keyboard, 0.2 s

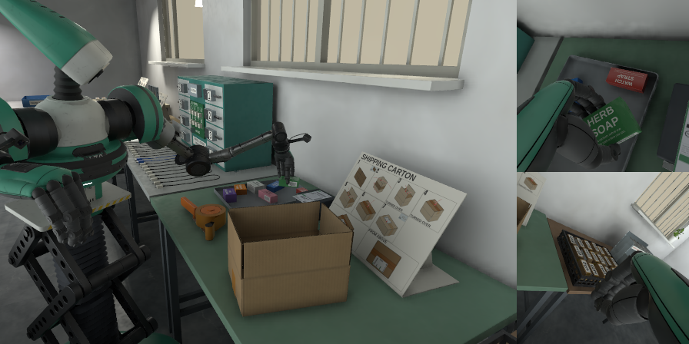R -261 249 464, 42 91 -5, 90 -42 -10, 0, tips 13 43 123, 22 50 125, 3 50 126, -13 51 122, -27 53 109. L 128 471 1326, 4 98 -20, -25 -19 -95, 48, tips 16 -16 124, 21 -79 125, 4 -79 125, -12 -79 122, -27 -76 109. Base. Camera 574, 0 31 95, 100 -1 0

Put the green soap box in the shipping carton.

L> a12 r15 s44 k1 e13 j1 x15
